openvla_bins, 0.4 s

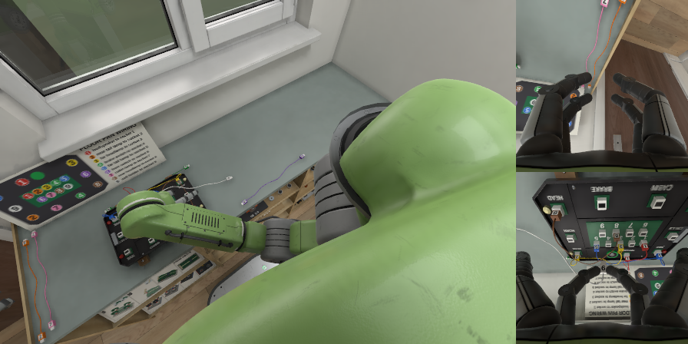R -295 104 643, -29 9 95, -81 51 -29, 126, tips 18 -102 129, 18 103 128, -18 13 146, -18 -10 145. L -633 325 486, -39 16 91, -61 69 -38, 30, tips 18 23 147, 18 -23 146, -18 -23 147, -18 23 147. Base. Camera 730, 0 -49 -87

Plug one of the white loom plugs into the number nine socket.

128 128 128 128 128 128 255 128 128 128 128 128 128 128 128 128 128 128 128 128 128 128 128 128 128 60 128 128 128 128 128 128 128 128 128 128 128 128 128 128 128
